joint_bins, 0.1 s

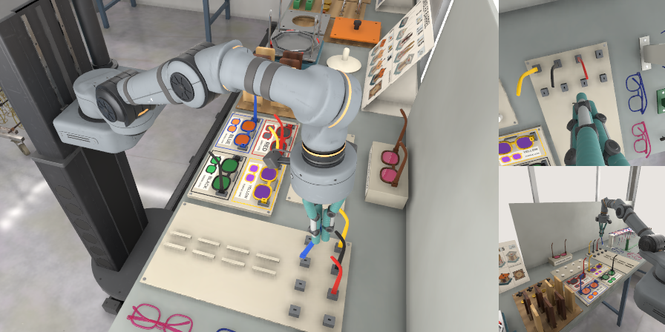R joints 32 -12 51 35 -32 105 -84, 674 -259 190, 12 -3 -99, 49 -86 9, 6. Torso joints 729. Camera 657 -666 768, -20 67 -72, 96 28 0

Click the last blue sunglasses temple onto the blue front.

147 97 113 159 137 108 149 0 128
